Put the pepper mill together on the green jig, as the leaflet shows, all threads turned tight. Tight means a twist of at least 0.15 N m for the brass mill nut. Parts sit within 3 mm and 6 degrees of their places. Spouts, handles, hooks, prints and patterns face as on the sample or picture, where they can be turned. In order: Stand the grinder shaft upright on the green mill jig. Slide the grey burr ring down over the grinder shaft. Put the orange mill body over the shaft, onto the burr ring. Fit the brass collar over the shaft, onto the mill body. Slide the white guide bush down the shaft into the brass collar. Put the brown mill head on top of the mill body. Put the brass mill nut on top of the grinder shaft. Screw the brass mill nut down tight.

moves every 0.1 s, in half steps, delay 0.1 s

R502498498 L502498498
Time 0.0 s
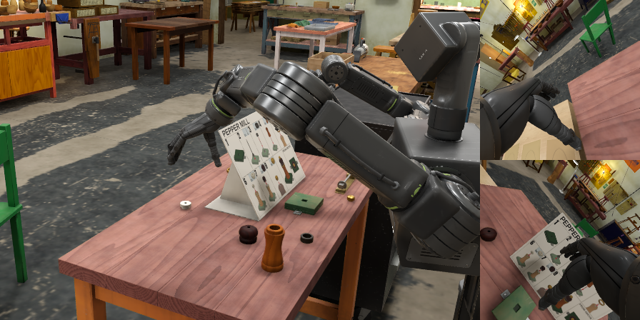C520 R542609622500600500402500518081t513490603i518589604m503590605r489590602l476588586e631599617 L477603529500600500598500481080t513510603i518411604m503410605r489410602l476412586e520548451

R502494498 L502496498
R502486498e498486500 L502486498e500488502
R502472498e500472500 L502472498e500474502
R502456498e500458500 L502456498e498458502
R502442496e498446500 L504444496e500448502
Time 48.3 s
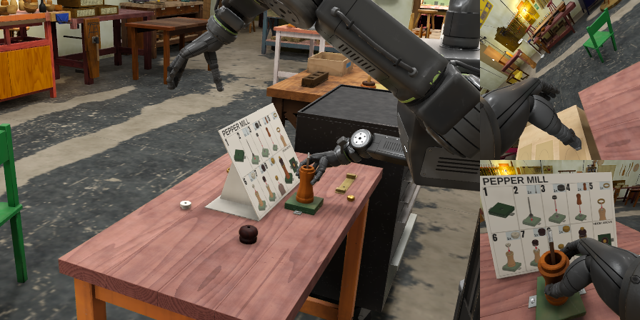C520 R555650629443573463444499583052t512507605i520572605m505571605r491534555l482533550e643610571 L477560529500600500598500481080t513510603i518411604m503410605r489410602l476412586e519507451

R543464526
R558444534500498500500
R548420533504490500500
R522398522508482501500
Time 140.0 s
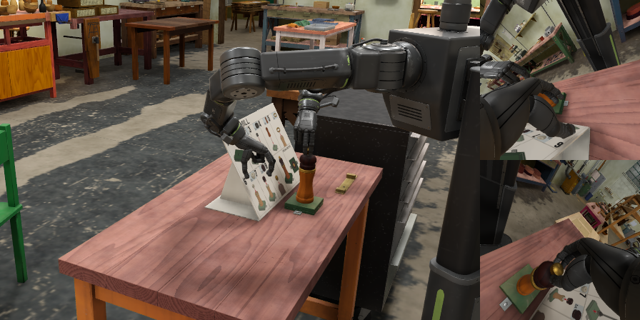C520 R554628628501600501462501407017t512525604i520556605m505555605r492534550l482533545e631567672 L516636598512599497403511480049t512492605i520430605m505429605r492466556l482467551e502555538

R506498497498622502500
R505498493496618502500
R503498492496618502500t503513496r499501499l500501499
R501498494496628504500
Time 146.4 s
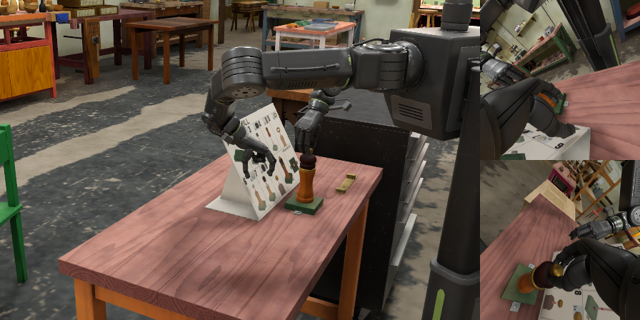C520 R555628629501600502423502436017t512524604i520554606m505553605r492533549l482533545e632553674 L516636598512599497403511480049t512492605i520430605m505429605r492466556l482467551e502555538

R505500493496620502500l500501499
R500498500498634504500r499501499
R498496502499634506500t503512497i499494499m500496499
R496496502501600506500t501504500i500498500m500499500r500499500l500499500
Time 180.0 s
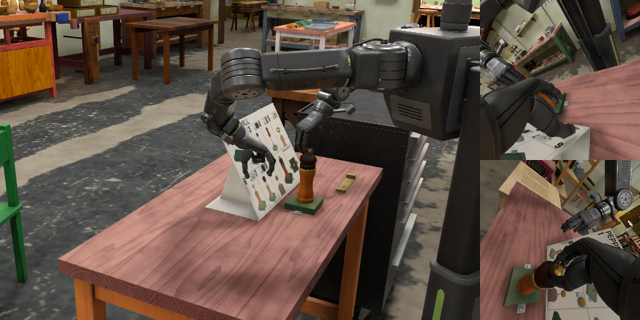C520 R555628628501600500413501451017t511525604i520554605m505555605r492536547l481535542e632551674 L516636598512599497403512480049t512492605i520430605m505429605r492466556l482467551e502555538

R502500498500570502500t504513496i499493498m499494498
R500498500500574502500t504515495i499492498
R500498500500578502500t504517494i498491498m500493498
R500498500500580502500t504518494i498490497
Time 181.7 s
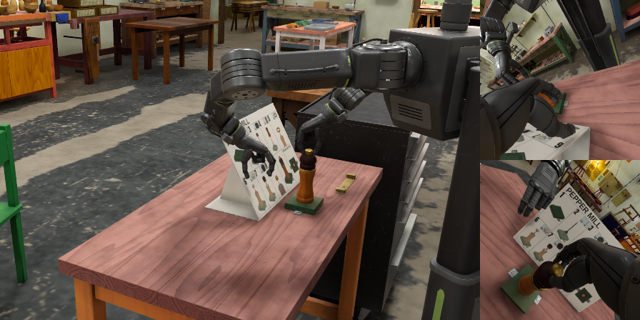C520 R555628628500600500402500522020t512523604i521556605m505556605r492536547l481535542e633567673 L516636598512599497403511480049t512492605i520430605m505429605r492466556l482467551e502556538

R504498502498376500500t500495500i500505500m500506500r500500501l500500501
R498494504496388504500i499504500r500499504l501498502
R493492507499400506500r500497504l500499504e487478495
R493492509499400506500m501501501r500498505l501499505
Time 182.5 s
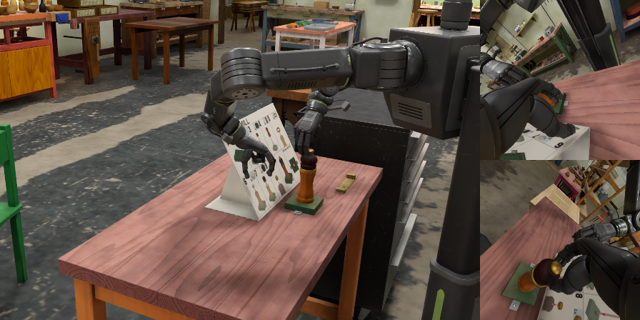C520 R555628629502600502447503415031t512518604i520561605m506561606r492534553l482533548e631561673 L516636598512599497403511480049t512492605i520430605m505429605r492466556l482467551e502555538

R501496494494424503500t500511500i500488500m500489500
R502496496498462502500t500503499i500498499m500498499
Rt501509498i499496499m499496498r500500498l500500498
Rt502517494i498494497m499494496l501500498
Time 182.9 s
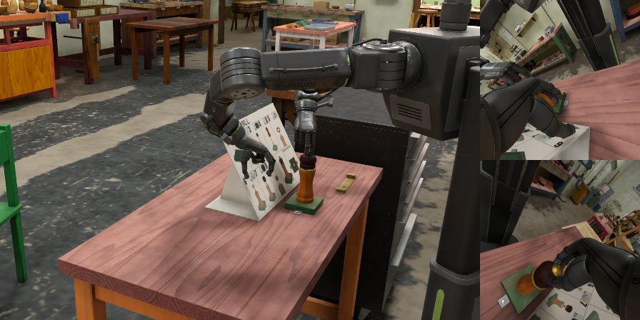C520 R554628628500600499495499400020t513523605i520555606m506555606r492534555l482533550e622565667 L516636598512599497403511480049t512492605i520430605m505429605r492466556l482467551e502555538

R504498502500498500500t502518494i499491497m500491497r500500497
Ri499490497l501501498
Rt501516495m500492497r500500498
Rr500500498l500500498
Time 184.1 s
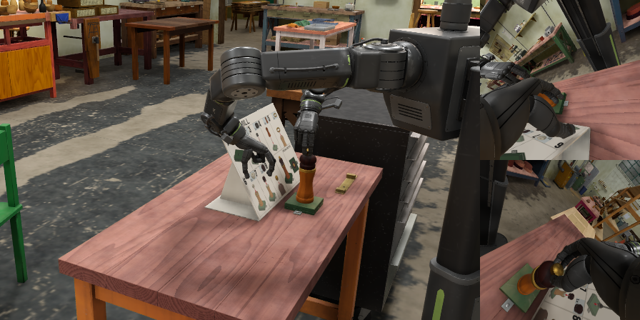C520 R555628628501600500465500406017t512525604i520555605m505555605r492534549l482533544e628562671 L516636598512599497403511480049t512492605i520430605m505429605r492466556l482467551e502555538

R504498498498572500500
R504498498498570500500
R506498497498566500500r499501499l500501499e504456504 Le500500502
R506498495498564500500e507478505 Le500500502
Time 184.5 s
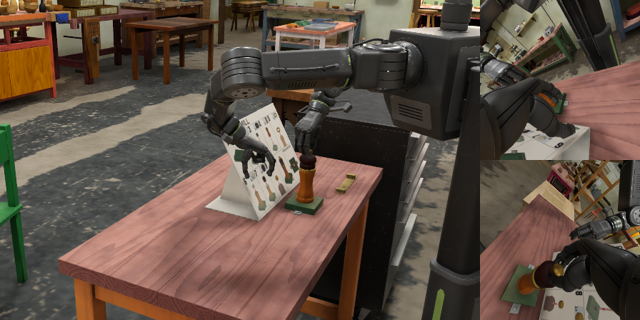C520 R555628628500600501427501431017t512525604i520555605m505555605r492535548l482534543e631552674 L516636598512599497403511480049t512492605i520430605m505429605r492466556l482467551e502555538

R506498495498564500500
R504498496498566500500
R504498498498568502500
R502498498500572502500
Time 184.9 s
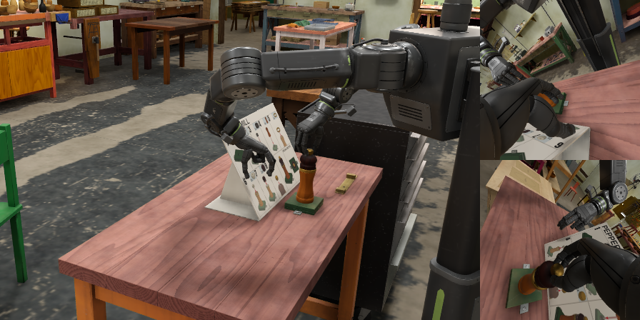C520 R555628628501600500410501457017t511525604i520555605m505555605r491536547l482535543e633552675 L516636598512599497403511480049t512492605i520430605m505429605r492466556l482467551e502555538

R500498498500576502500
R500498500500578502500t504517495r500501500
R500498500500580502500
R502498500500574502500
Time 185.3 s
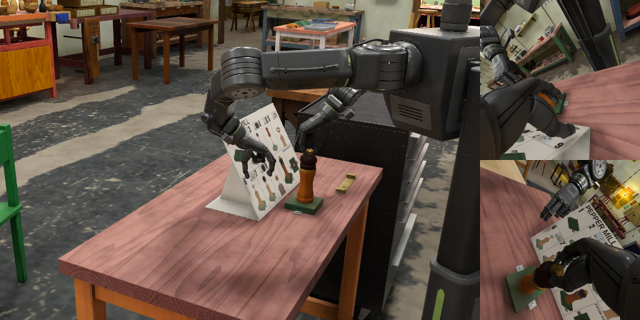C520 R555628628501600500400501495017t511525604i520554605m505555605r491536547l482535543e635562675 L516636598512599497403511480049t512492605i520430605m505429605r492466556l482467551e502555538

R502498500500552502500
hold
hold
hold
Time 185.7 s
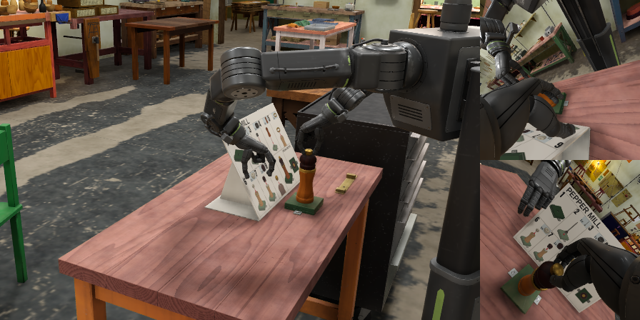C520 R555628628500600499404500527017t512525604i520555605m505555605r491536547l482535543e633568672 L516636598512599497403511480049t512492605i520430605m505429605r492466556l482467551e502555538

hold
hold
Rt504517494m500493498
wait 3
Rt504515495i498492498
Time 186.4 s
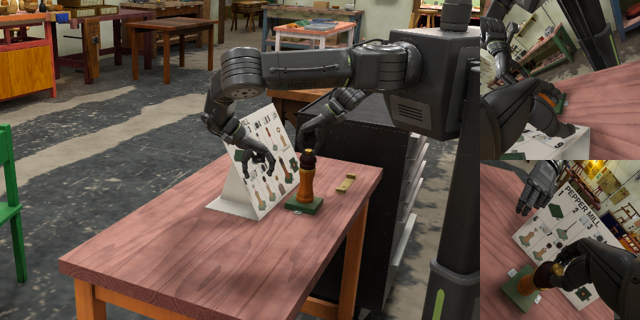C520 R555628628500600500404500528017t512525604i520555605m505555605r491536547l482535543e633568672 L516636598512599497403511480049t512492605i520430605m505429605r492466556l482467551e502555538

Rt502507498i499496499m500497499
Rt499500500i500500499m500501500
Rt499499500i500501500
Rt500499500i500502500m500502500
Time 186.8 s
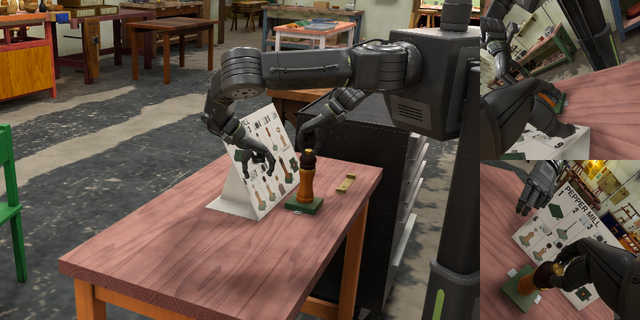C520 R555628628500600500404500528021t512523604i520557605m505557605r491536547l482535543e633568672 L516636598512599497403511480049t512492605i520430605m505429605r492466556l482467551e502555538

Rt500498500i500502500m500502500
Rt500496500i500504500m500504500
Rt501490500i500509500m500509500r500499503l500499503
Rt501489500i500509500m500510500
Ri500507500r500498506l501498505
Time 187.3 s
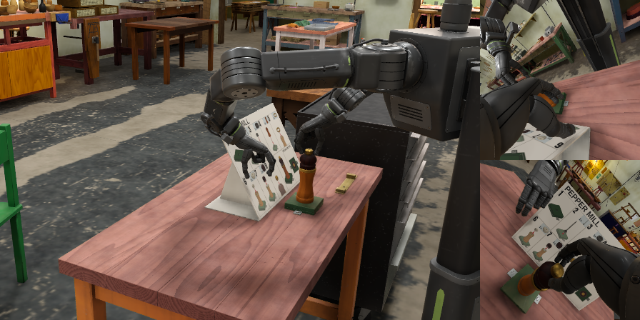C520 R555628628500600500404500528033t512517604i520563605m505563605r491536548l482535544e633568672 L516636598512599497403511480049t512492605i520430605m505429605r492466556l482467551e502555538

Rr500500503l500500503
Rr500501503
Rr500500502l500500501
Rr500500502l500500501
hold
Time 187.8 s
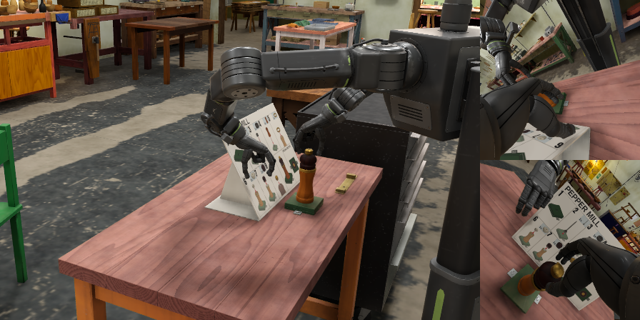C520 R555628628500600500404500528044t513511604i520568605m505568605r492535554l481534548e633568672 L516636598512599497403511480049t512492605i520430605m505429605r492466556l482467551e502555538

R504490500r500499501l500500501
R504478500
R504468500
R502464500r500500501
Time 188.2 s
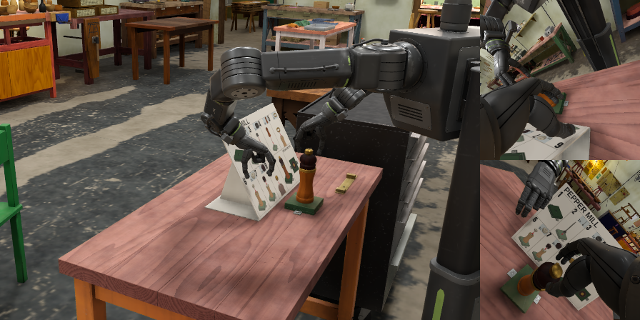C520 R555627628500600500404500528045t513511604i520568605m505568605r492534555l481534549e633568672 L516636598512599497403511480049t512492605i520430605m505429605r492466556l482467551e502555538

R502470500r500500501
hold
hold
hold
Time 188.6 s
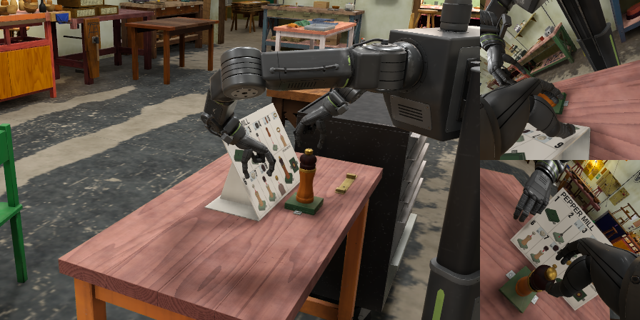C520 R555622628500600500404500528045t513511604i520568605m505568605r492534556l481534549e633565673 L516636598512599497403511480049t512492605i520430605m505429605r492466556l482467551e502555538

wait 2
Rt500498501i499502501m500498499
Rt500493501i498508501m499487494
Rt500486500i495515500m499475481
Rt500483499i495517499m500473466
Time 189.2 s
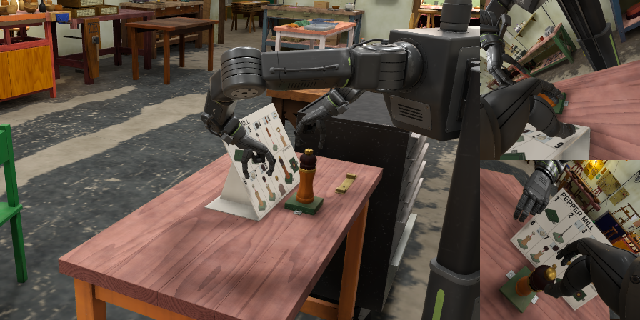C520 R555622628500600500404500528047t513507605i519573606m505560602r492534556l481534549e633565673 L516636598512599497403511480049t512492605i520430605m505429605r492466556l482467551e502555538

Rt500485498i495513498m500482466
Rm501493480
Ri498502499m501498493
Rm500500496
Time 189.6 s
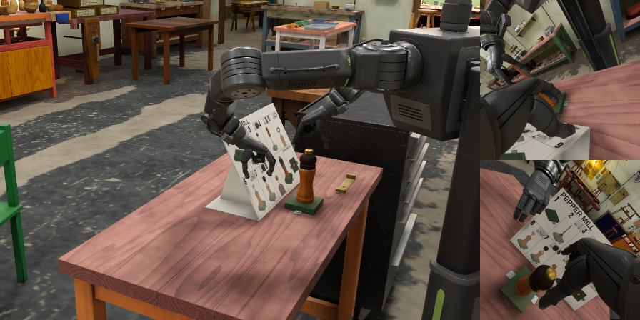C520 R555622628500600500404500528060t512490603i513589604m505537566r492534556l481534549e633565673 L516636598512599497403511480049t512492605i520430605m505429605r492466556l482467551e502555538

Rt500504501i499499500l501499501
R502498500498502502500t500511501i500495501m500500497
R502500500494504505500t500516501i500490501
R504500502487508509500t500513500i500490500
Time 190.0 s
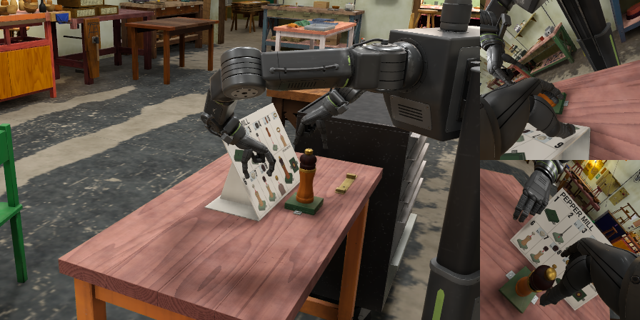C520 R555622628499600499404499529050t513497605i513582606m505537563r492534556l482533550e633565673 L516636598512599497403511480049t512492605i520430605m505429605r492466556l482467551e502555538

R504500504477512515500t500511500
R506500503470516521500i500498498
R507500507467520526500t500507500i500495499e555540510
R507502505465522526500i500490500
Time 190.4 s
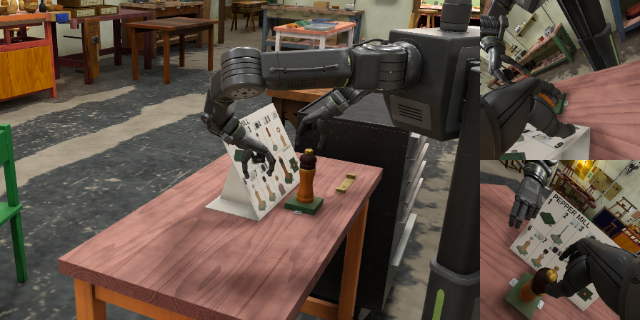C520 R555622628488598485407495537031t513511605i513573605m505537562r492534556l482533550e640571675 L516636598512599497403511480049t512492605i520430605m505429605r492466556l482467551e502555538

R507502505463522526500i500496500
R507504505461522528500t500503500i500496500
R507502505461522528500t500505499i500493499r500500499
R509504505461524528500t500499500i500499500
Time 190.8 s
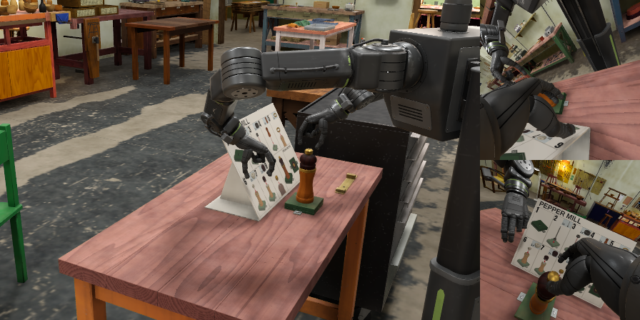C520 R555623628474592470413491548025t513514604i513566606m505537562r492534556l482533550e647577675 L516636598512599497403511480049t512492605i520430605m505429605r492466556l482467551e502555538

R509504505463524528500t501507499i501492499
R509506505463524528500t500499500i500501500
R507506505463522528500
R506506503463522528500e555560466
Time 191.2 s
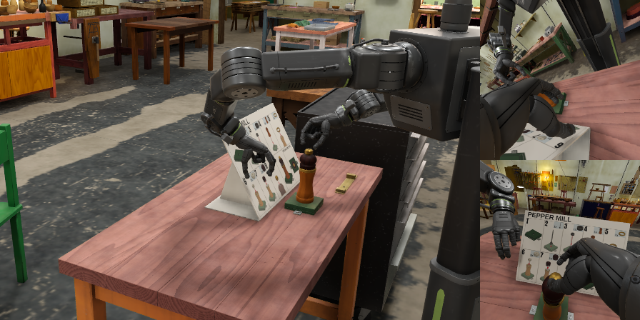C520 R555623629456578456422490561019t513517604i513561605m505537562r492534555l482533550e657587672 L516636598512599497403511480049t512492605i520430605m505429605r492466556l482467551e502555538

R506506503461522528500
R506508501461524526500
R506510501461524526500
R506510501463522526500
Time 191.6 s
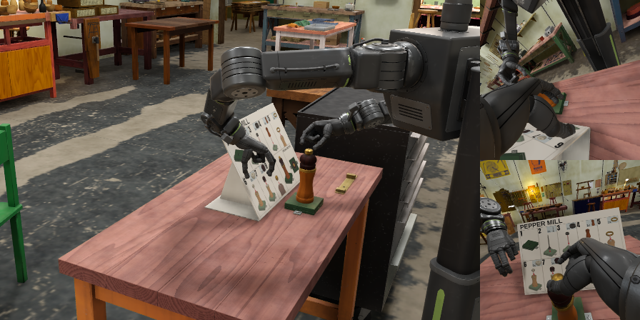C520 R555623629437557447433494574022t513515604i513563605m505537562r492534555l482533550e668600664 L516636598512599497403511480049t512492605i520430605m505429605r492466556l482467551e502555538

R506510501467522526500
R504514500472518521500
R500520496481512514500
R498528496489508509500
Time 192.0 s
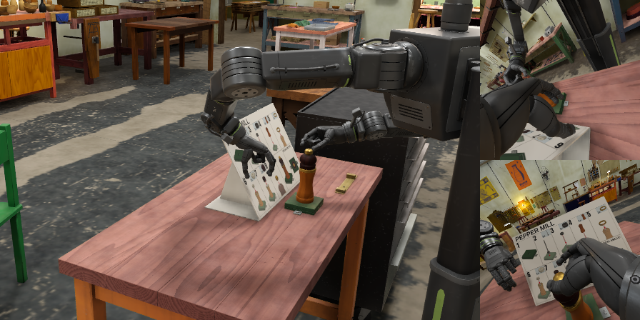C520 R554625629426540446441499581022t513515604i513563605m505537562r492534555l482533550e673609654 L516636598512599497403511480049t512492605i520430605m505429605r492466556l482467551e502555538

R495532494494504505500
R497526494
hold
hold
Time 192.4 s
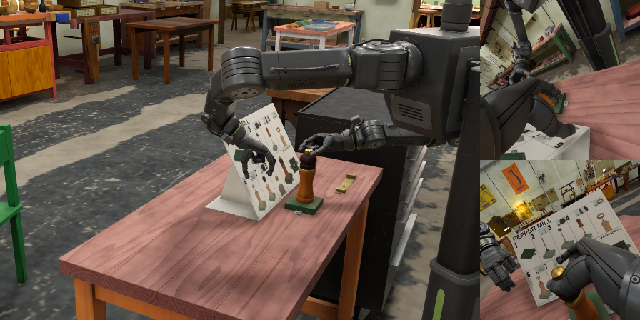C520 R553629628424537446442500582022t513515604i513563605m505537562r492534555l482533550e673613649 L516636598512599497403511480049t512492605i520430605m505429605r492466556l482467551e502555538

Rt500501500i500499500
Rt500505500i500495500
hold
R502498500i500496500
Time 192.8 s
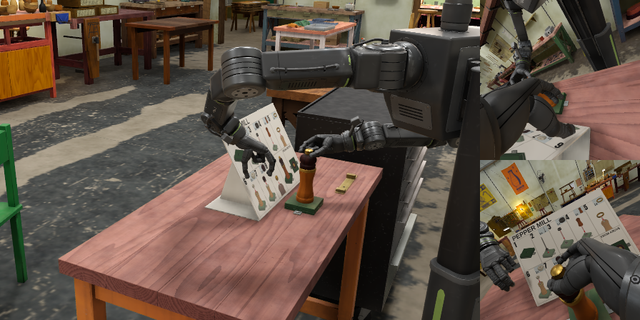C520 R553630628424537446442500582018t513518604i513561605m505537562r492534555l482533550e673613649 L516636598512599497403511480049t512492605i520430605m505429605r492466556l482467551e502555538

Rt500503500i500496500
Rt500503500i500496500
Ri500496500
Rt500503500i500495500
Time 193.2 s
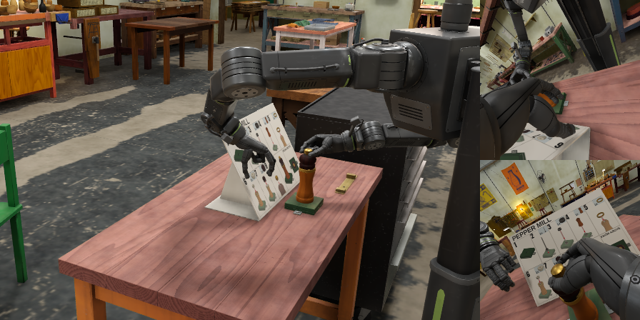C520 R553630628424537446442500582013t513521604i513556605m505537562r492534555l482533550e673613649 L516636598512599497403511480049t512492605i520430605m505429605r492466556l482467551e502555538

Rt500504500i500495500
Ri500495500
Rt500502500i500497499
Rt501516495i503484494m500500498r500500499l500500499
Rt503529487i506472485m500500497r500500497l500500498
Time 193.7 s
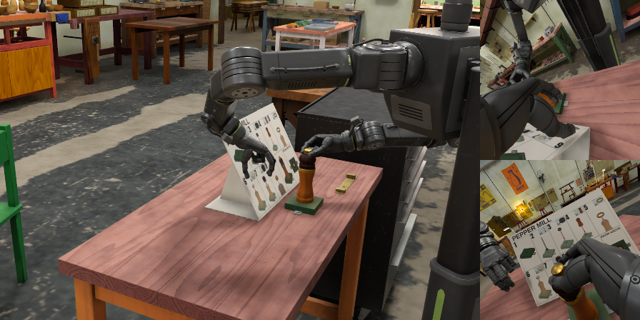C520 R553630628424537446442500582009t513523605i513552606m505537562r492534555l482533550e673613649 L516636598512599497403511480049t512492605i520430605m505429605r492466556l482467551e502555538

Rt504537480i507467479l501500498
Rt504533482m500500497l501500498
Rt504533482i506472482m500500498r500500498l501501498
Ri505475484m500500498r500500498
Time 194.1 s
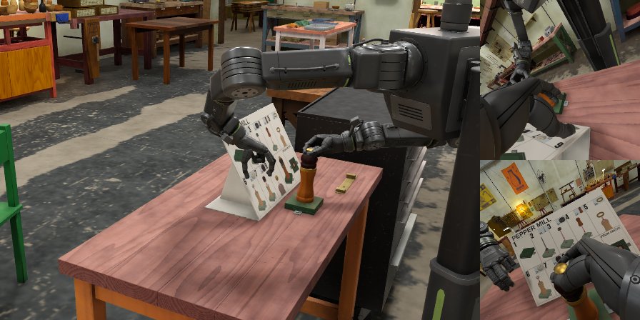C520 R553630628424537446442500582000t514529603i515543602m505538556r492534552l483533548e673613649 L516636598512599497403511480049t512492605i520430605m505429605r492466556l482467551e502555538

Rt502526487i504481490m500501498r500500498l500500498
Rt502529485i504479488r500500498l500500498
Rt503532482i505476485m500499499r500501498
Rt504534480i506474482l500500498
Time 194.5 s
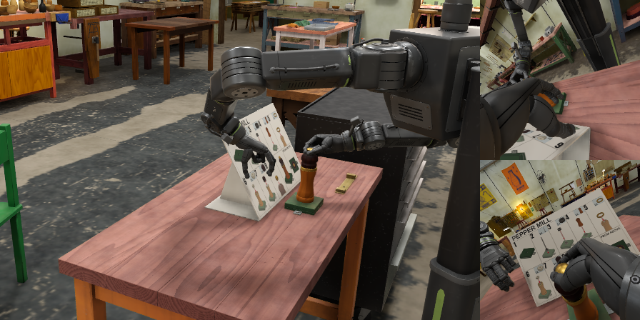C520 R553630629424538447442500582000t514530602i515543602m505539553r492535550l482534545e673613649 L516636598512599497403511480049t512492605i520430605m505429605r492466556l482467551e502555538

Rr500501498
Rl500501499
Ri505476484l500501499
hold
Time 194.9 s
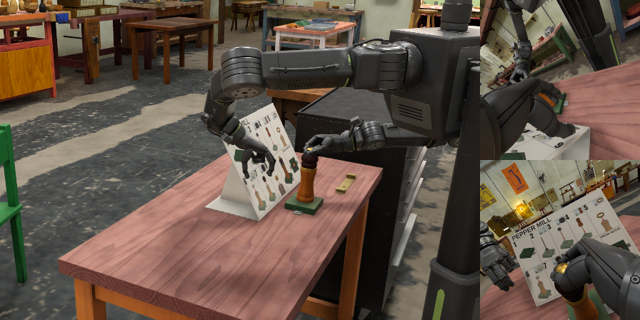C520 R553630629424538447442500582000t515530602i515541602m505539552r492537548l482534544e673613649 L516636598512599497403511480049t512492605i520430605m505429605r492466556l482467551e502555538

hold
hold
R504496498
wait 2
R504498498498516500500e501518476
R506498495498530500500
R506498495498544500500
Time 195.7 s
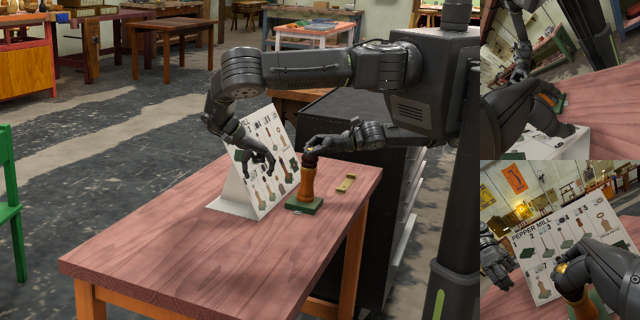C520 R553630629424538448443500582000t515530602i515541602m505539552r492537548l482534543e673613649 L516636598512599497403511480049t512492605i520430605m505429605r492466556l482467551e502555538

R507498493500550500500
R507498493498552502500i505478485l500501500e490548392
R508498495498552502500
R506498497498552502500
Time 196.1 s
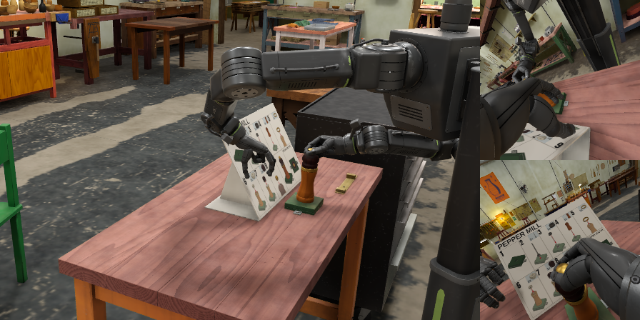C520 R554630628413538468465499594000t515530602i515540601m505539552r492537549l482535543e673621634 L516636598512599497403511480049t512492605i520430605m505429605r492466556l482467551e502555538

R506498497500550500500t504534479r500500499
R506498497500538500500t504533480r500500499
hold
hold
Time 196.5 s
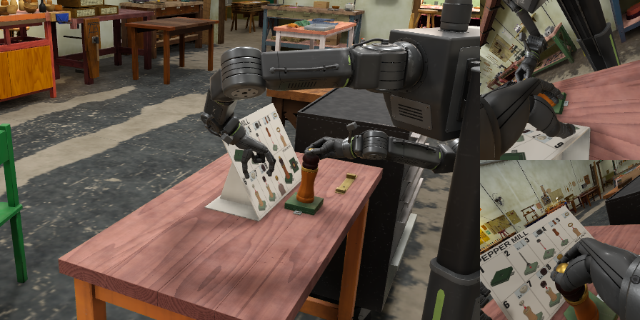C520 R554630629408538491490499599000t515530602i515540601m505539551r492537548l482535543e670626619 L516636598512599497403511480049t512492605i520430605m505429605r492466556l482467551e502555538

hold
hold
hold
R504498498498518500500
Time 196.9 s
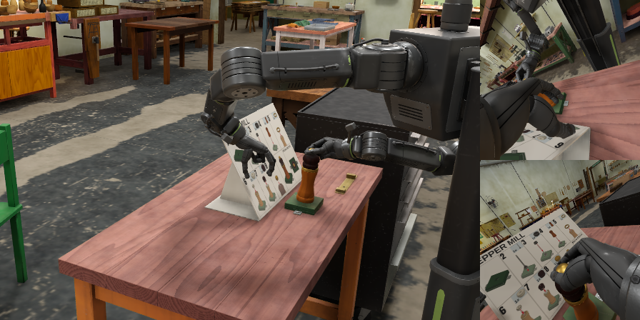C520 R554630629408538495494499600000t515530602i515540601m505539551r491538548l482535543e669626617 L516636598512599497403511480049t512492605i520430605m505429605r492466556l482467551e502555538

R506498495498532500500
R505498493498546502500e460508426
R505498491498550502500i505479486
R503498492498552502500
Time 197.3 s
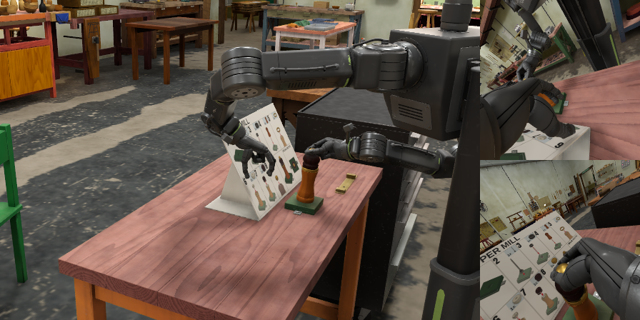C520 R554629629408538506506499600000t515530602i515540601m505539551r491538548l482535543e667627610 L516636598512599497403511480049t512492605i520430605m505429605r492466556l482467551e502555538

R503498492498550502500e441496440
R501498494498538502500e454494463
hold
hold
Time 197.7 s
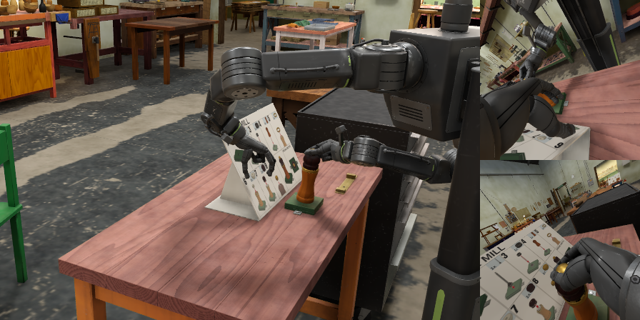C520 R554629629412538530532499595000t515530602i515540601m505539551r491537548l482535543e659627601 L516636598512599497403511480049t512492605i520430605m505429605r492466556l482467551e502555538

R504498500
hold
hold
Rt503533479i504480487
Rt502527486i503484491m500499501
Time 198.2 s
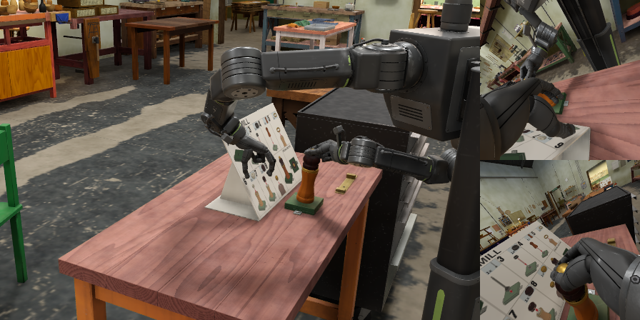C520 R554629629414538533536499593000t515531602i515540602m505539551r492537547l482535543e657627600 L516636598512599497403511480049t512492605i520430605m505429605r492466556l482467551e502555538

Rt500510497i501494498m500500501
Rt500499500i499500500
Rt500498500i499501500
Ri500501499
Rt500499499i500501499
Rt499495501i499508501m500500502r500500501l500500501
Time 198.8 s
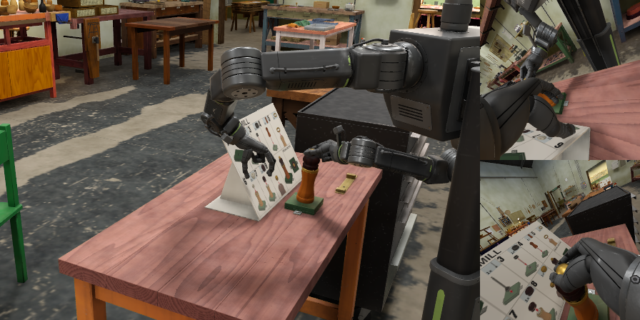C520 R554629629414538533536500593001t515527602i514543602m505539551r492537547l482535543e657627600 L516636598512599497403511480049t512492605i520430605m505429605r492466556l482467551e502555538

Rt499489502i499517503m500497505r500497503l500498504
Rt498489502i498520503m500498508r500499503l500499503
Rt499493501i499511502m500498507r500498505l501498504
Rt499499500m500500505l501499503
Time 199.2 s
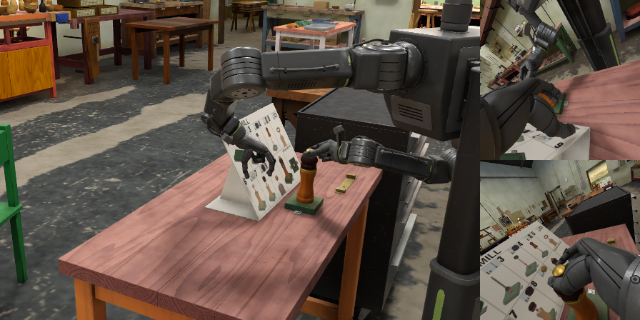C520 R554629629414538533536500593019t513517604i513561605m505537558r492535550l481534546e657627600 L516636598512599497403511480049t512492605i520430605m505429605r492466556l482467551e502555538

Rm500500503r500499504
hold
Rr500500502l500500501
Rm500500501l500500501
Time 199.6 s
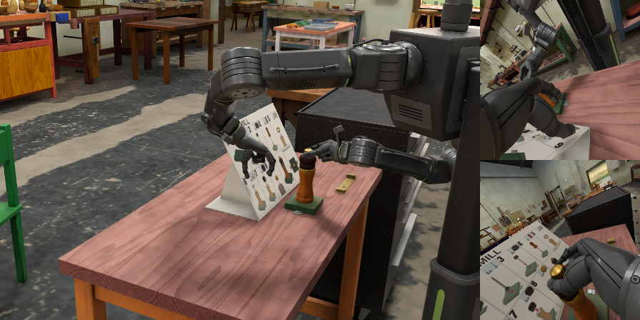C520 R554629629414538533536500593019t513517604i513562605m505536562r492534554l482533549e657627600 L516636598512599497403511480049t512492605i520430605m505429605r492466556l482467551e502555538

Rl500500501
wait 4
R502500502
hold
hold
hold
R504500500500496500500
R504500500500490500500
